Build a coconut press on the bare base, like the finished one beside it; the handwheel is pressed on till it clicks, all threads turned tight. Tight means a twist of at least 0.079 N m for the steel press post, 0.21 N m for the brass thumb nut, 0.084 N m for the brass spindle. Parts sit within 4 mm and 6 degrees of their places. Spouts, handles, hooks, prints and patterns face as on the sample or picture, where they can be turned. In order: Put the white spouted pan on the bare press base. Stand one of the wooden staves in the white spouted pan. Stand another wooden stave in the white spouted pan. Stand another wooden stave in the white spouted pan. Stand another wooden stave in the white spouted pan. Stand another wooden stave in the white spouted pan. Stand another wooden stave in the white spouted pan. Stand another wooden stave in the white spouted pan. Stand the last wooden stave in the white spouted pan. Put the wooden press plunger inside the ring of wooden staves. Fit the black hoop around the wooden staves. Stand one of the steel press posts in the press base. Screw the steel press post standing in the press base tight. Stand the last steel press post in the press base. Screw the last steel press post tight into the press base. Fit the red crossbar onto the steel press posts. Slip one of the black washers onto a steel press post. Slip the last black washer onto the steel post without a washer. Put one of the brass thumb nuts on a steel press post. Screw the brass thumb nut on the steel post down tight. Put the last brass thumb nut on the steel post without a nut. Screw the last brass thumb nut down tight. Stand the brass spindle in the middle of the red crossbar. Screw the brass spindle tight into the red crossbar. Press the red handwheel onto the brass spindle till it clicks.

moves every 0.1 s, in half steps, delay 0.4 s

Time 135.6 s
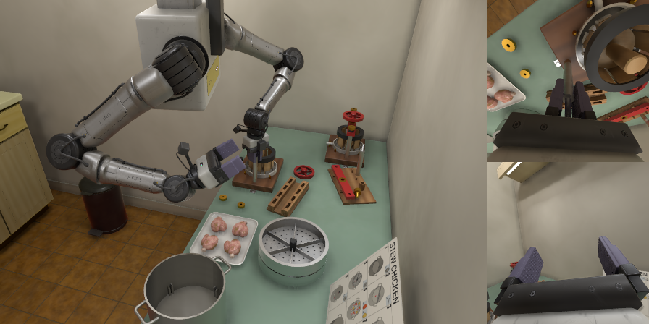C533 R495625453585450520518491402094e379633467 L509701563500600500588500548018e545621628

hold
hold
hold
hold
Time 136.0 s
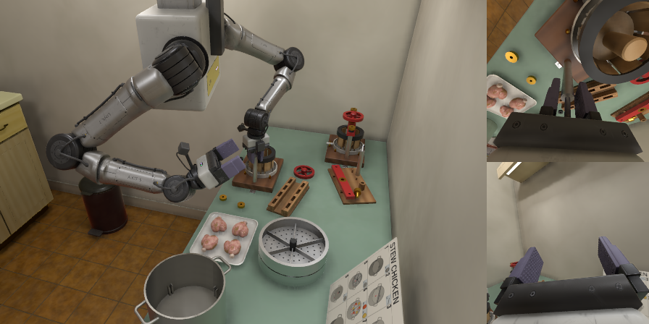C533 R495624453585450520518491402094e379632467 L510701563500600500591500542028e545621628

L500500500500492500500
L500500500500454500500
L498500501500414500500
L498500501500398500500
L500500500500394500500
L502500499500394500500
L499500498500394500500
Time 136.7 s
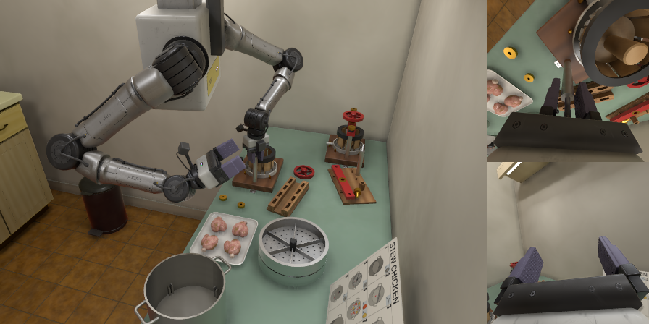C533 R495624453585450520518491402094e379632467 L510701563500600500578500563028e541625632

L500500500502394499500
L500500500502394499500
L500500500499394498500
L498500501499392498500
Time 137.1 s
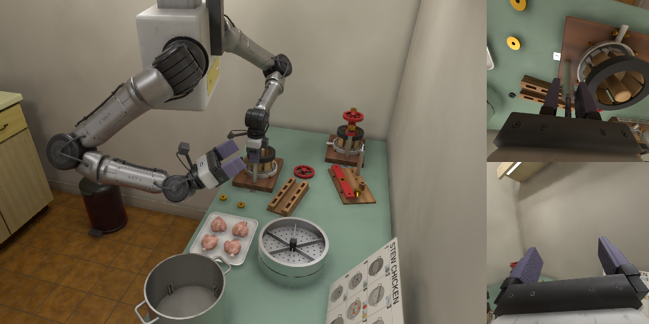C533 R495624453585450520518491402094e379632467 L510701563499600500509500600028e530634639

L500500500500394500500
L500502500500394500500
L500502500500394500500
L500500500502394499500
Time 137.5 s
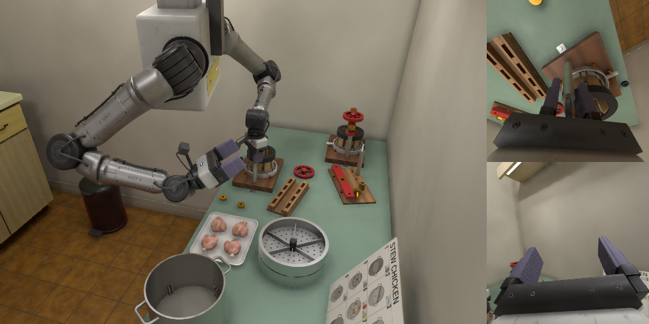C533 R495624453585450520518491402094e379632467 L510701563500600500434500575028e519642643

L499500498502394499500
L499500498500394500500e451528498
L500500500500394500500
L502500499499394498500
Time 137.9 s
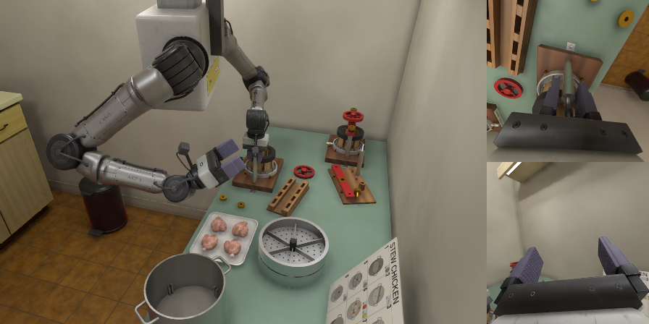C533 R495624453585450520518491402094e379632467 L510701563500600500400500504028e507649644

L499500498499394498500
L498500501500394500500
L500500500500394500500
L500500500502400499473e442524479
